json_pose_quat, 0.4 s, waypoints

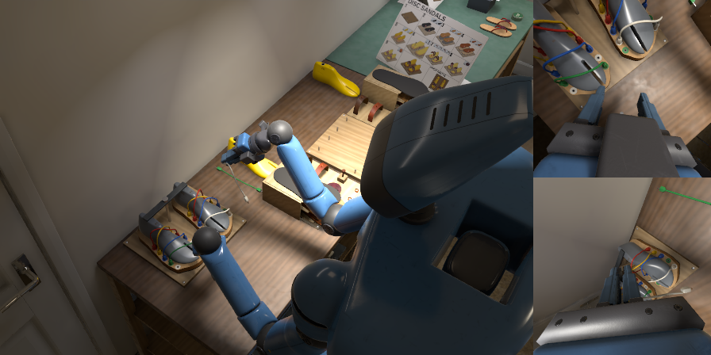R 664 -172 1082, 68 30 -67, -52 -45 -73, 11. L 557 47 935, 32 -35 -88, -74 -67 0, 60. Base. Camera -119 680 2285, 40 -54 -75, -80 -60 0
{"right": {"position": [0.664, -0.172, 1.082], "rotation": [0.317, -0.812, 0.419, -0.256], "gripper": 0.011}, "left": {"position": [0.557, 0.047, 0.935], "rotation": [0.101, 0.886, -0.395, 0.223], "gripper": 0.060}, "base": [0.000, 0.000, 0.000]}

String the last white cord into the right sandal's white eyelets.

{"right": {"position": [0.626, -0.064, 1.073], "rotation": [0.314, -0.841, 0.402, -0.183], "gripper": 0.000}, "left": {"position": [0.557, 0.047, 0.934]}, "base": [0.000, 0.000, -0.001]}
